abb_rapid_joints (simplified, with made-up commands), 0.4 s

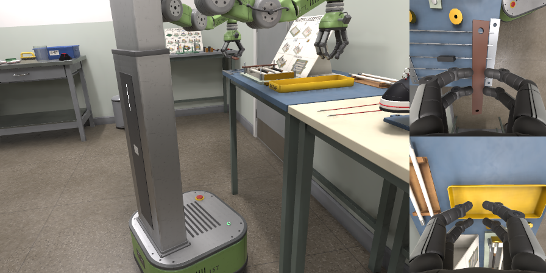R joints 11 -3 65 53 116 153 -54, 522 -280 937, 0 0 -100, -94 35 0, 17, tips 18 -16 146, 18 16 146, -18 17 146, -18 -17 147. L joints 19 4 59 43 50 -134 10, 536 355 893, 0 0 -100, -94 35 0, 17, tips 18 17 130, 18 -15 130, -18 -16 130, -18 17 130. Torso joints 725. Base. Camera -446 -997 1055, 46 81 -35, 86 -51 -6
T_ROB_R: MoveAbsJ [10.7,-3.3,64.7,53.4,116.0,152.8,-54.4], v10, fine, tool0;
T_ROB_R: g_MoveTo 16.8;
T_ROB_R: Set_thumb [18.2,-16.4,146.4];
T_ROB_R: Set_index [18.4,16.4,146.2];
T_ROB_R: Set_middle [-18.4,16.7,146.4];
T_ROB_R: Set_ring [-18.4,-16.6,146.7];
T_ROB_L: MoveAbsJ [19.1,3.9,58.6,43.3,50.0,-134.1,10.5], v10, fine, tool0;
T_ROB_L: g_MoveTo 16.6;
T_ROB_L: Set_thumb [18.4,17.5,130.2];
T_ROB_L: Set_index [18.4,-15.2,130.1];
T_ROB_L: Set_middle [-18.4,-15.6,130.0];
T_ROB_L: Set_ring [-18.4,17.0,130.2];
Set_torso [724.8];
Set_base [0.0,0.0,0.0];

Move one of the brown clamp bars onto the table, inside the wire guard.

T_ROB_R: g_MoveTo 16.9;
T_ROB_R: Set_thumb [18.2,-16.5,146.4];
T_ROB_R: Set_index [18.4,17.2,146.2];
T_ROB_R: Set_middle [-18.4,16.8,146.3];
T_ROB_R: Set_ring [-18.4,-16.9,146.3];
T_ROB_L: MoveAbsJ [18.5,4.5,50.9,44.9,43.6,-124.3,5.3], v150, fine, tool0;
T_ROB_L: g_MoveTo 2.2;
T_ROB_L: Set_thumb [18.4,14.5,128.0];
T_ROB_L: Set_index [18.4,-8.3,126.2];
T_ROB_L: Set_middle [-18.4,-8.6,126.9];
T_ROB_L: Set_ring [-18.4,7.9,124.5];
Set_base [0.1,-0.2,0.0];
